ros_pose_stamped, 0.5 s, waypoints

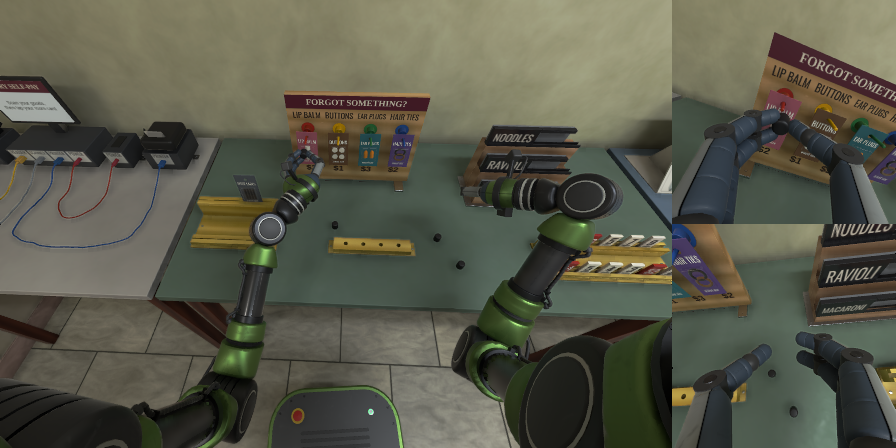R 551 -370 203, 70 -6 -71, -9 -100 0, 26, tips 0 -22 145, 12 21 146, -12 21 146. L 686 50 212, 100 -5 -1, -4 -96 26, 8, tips 0 12 144, 12 -13 146, -12 -13 146. Base. Head -3 54. Camera 106 -5 703, 59 -3 -81, -5 -100 0
right_pose: {position: {x: 0.5508, y: -0.3697, z: 0.2032}, orientation: {x: 0.924, y: -0.041, z: 0.380, w: 0.018}}
right_gripper: {position: 0.0262}
right_thumb: {thumb_x: 0.0000, thumb_y: -0.0224, thumb_z: 0.1453}
right_index: {index_x: 0.0115, index_y: 0.0211, index_z: 0.1464}
right_middle: {middle_x: -0.0115, middle_y: 0.0208, middle_z: 0.1460}
left_pose: {position: {x: 0.6864, y: 0.0501, z: 0.2121}, orientation: {x: 0.708, y: 0.076, z: 0.694, w: 0.110}}
left_gripper: {position: 0.0081}
left_thumb: {thumb_x: 0.0000, thumb_y: 0.0121, thumb_z: 0.1445}
left_index: {index_x: 0.0115, index_y: -0.0131, index_z: 0.1458}
left_middle: {middle_x: -0.0115, middle_y: -0.0131, middle_z: 0.1462}
base: {forward: 0.0000, left: 0.0000, turn_left: 0.000}
head: {pan: -0.048, tilt: 0.939}

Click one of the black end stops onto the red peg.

right_pose: {position: {x: 0.5510, y: -0.3697, z: 0.2031}, orientation: {x: 0.924, y: -0.041, z: 0.380, w: 0.018}}
right_gripper: {position: 0.0266}
right_thumb: {thumb_x: 0.0000, thumb_y: -0.0220, thumb_z: 0.1452}
right_index: {index_x: 0.0115, index_y: 0.0209, index_z: 0.1464}
right_middle: {middle_x: -0.0115, middle_y: 0.0206, middle_z: 0.1460}
left_pose: {position: {x: 0.7173, y: 0.0478, z: 0.2113}, orientation: {x: 0.711, y: 0.084, z: 0.691, w: 0.097}}
left_gripper: {position: 0.0000}
left_thumb: {thumb_x: 0.0000, thumb_y: -0.0066, thumb_z: 0.1359}
left_index: {index_x: 0.0115, index_y: 0.0039, index_z: 0.1387}
left_middle: {middle_x: -0.0115, middle_y: 0.0058, middle_z: 0.1380}
base: {forward: 0.0001, left: 0.0000, turn_left: 0.000}
